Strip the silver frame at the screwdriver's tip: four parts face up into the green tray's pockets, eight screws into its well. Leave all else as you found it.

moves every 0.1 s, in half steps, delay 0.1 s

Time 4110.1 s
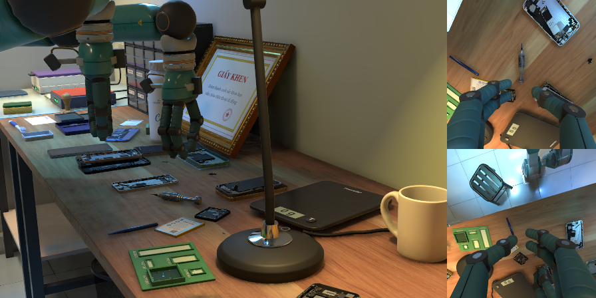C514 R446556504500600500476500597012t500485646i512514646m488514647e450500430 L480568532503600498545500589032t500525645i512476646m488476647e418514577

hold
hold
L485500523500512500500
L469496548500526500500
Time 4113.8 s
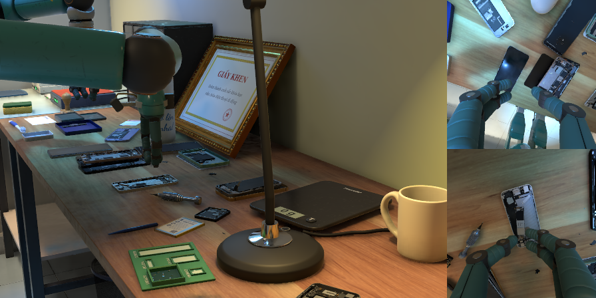C514 R461584561500600500475500597012t500485646i512514646m488514647e469526487 L414558630500600500573500432032t500525645i512476646m488476647e349508666

R485530494
R487528496500502500500
R494524499
R498520498
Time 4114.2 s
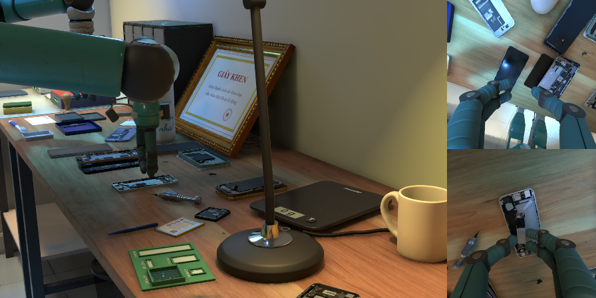C514 R458590560500600500476500597012t500485646i512514646m488514647e468530486 L414558630500600500573500432032t500525645i512476646m488476647e349508666

R498516498
R500514500
R500510500
R500504500
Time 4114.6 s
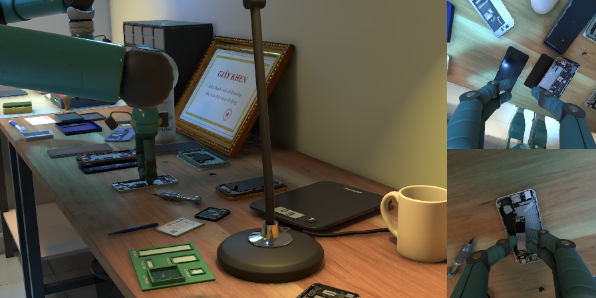C514 R457593560500600500476500597012t500485646i512514646m488514647e468532486 L414558630500600500573500432032t500525645i512476646m488476647e349508666

R500500500
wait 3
R500502500
hold
hold
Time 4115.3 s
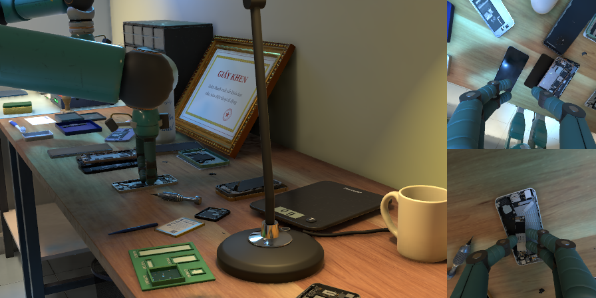C514 R457594560500600500476500597012t500485646i512514646m488514647e468532486 L414558630500600500573500432032t500525645i512476646m488476647e349508666

R500502500
R500504500
hold
hold
hold
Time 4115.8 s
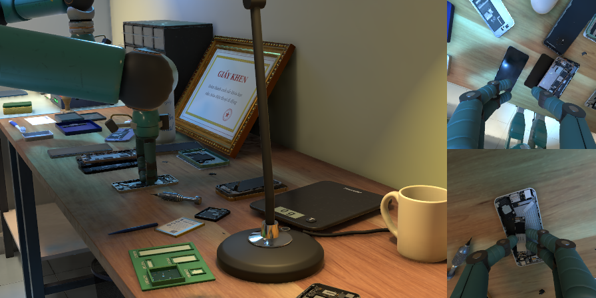C514 R457594560500600500476500597012t500485646i512514646m488514647e468532486 L414558630500600500573500432032t500525645i512476646m488476647e349508666

R500502500t500499500
Rt500499500i500496500m500495500
Rt500501500
Rt500500501i500496500m500495500
Ri500496500m500500499
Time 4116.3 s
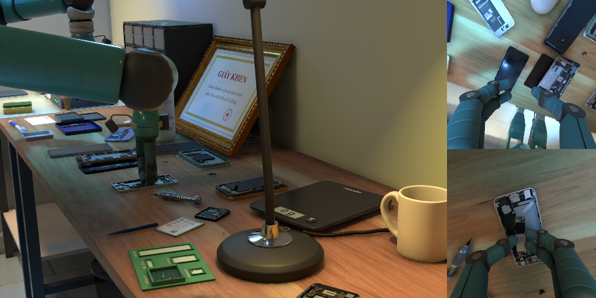C514 R457594560500600500476500597010t500485645i512512646m488512647e468532486 L414558630500600500573500432032t500525645i512476646m488476647e349508666

Ri500495500m500501500
Ri500498500
R500502500t500505498i500498499m500496499
Rt500508497i500497498m500494498
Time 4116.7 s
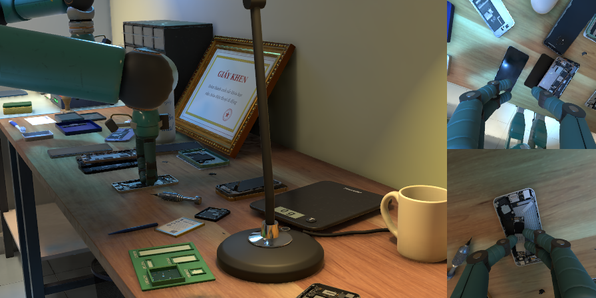C514 R457594560500600500476500597009t500485646i512510647m488511647e468532486 L414558630500600500573500432032t500525645i512476646m488476647e349508666

R500500500t500507497
hold
R500502498i500497499
hold
hold
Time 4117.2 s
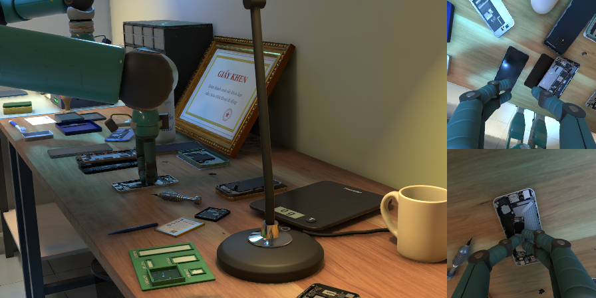C514 R457594560500600500476500597001t500490644i512508646m488508645e468532486 L414558630500600500573500432032t500525645i512476646m488476647e349508666

hold
hold
R500500500
hold
R502502500
hold
R500502500
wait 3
R500498500
R500496500
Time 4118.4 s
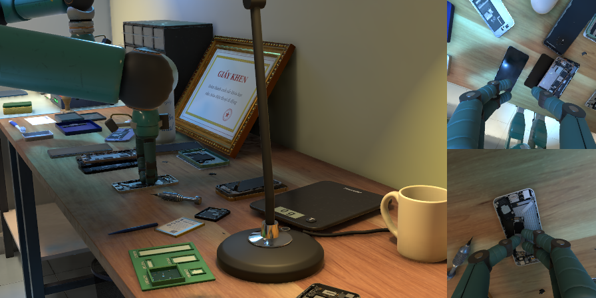C514 R457594560500600500476500597001t500490644i512508646m488508645e468532486 L414558630500600500573500432032t500525645i512476646m488476647e349508666

R500490500
R500486500
R500484500
R500482500
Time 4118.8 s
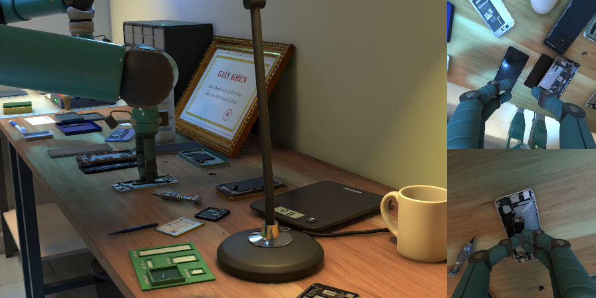C514 R457591560500600500476500597001t500490644i512508646m488508645e468531486 L414558630500600500573500432032t500525645i512476646m488476647e349508666

R500480502
R500480502
R498482500
R500482500
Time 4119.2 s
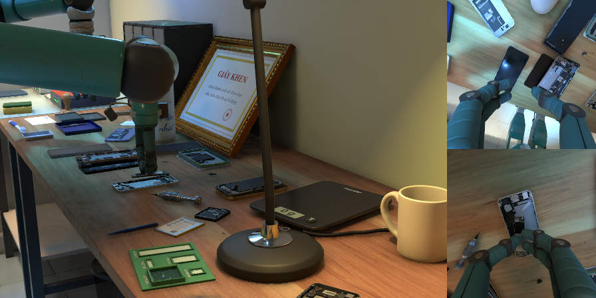C514 R457588560500600500476500597001t500490644i512508646m488508645e468529486 L414558630500600500573500432032t500525645i512476646m488476647e349508666

R500488500
hold
hold
hold
R502486488
